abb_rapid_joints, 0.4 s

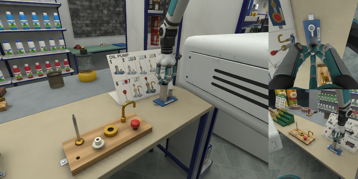R joints 5 51 95 0 34 -141, 616 -45 137, 0 0 -100, -73 68 0, 18, tips 0 -17 146, 15 -5 146, 10 13 146, -10 14 146, -16 -5 146. Torso joints 864. Camera -13 351 420, 86 -30 -42, -33 -94 -1
MoveAbsJ [4.6,50.8,95.2,-0.4,34.1,-141.3], vmax, fine, tool0;
g_MoveTo 17.7;
Set_thumb [0.0,-16.7,145.7];
Set_index [15.4,-5.0,146.1];
Set_middle [9.8,13.3,146.3];
Set_ring [-10.4,13.8,145.9];
Set_little [-16.5,-5.2,146.2];
Set_torso [864.2];

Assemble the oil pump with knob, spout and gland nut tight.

MoveAbsJ [4.7,51.5,95.2,-0.5,33.3,-141.3], vmax, fine, tool0;
g_MoveTo 21.0;
Set_thumb [0.0,-18.8,146.0];
Set_index [17.7,-5.2,146.4];
Set_middle [10.2,15.0,146.5];
Set_ring [-11.8,14.5,146.1];
Set_little [-18.8,-5.5,146.6];
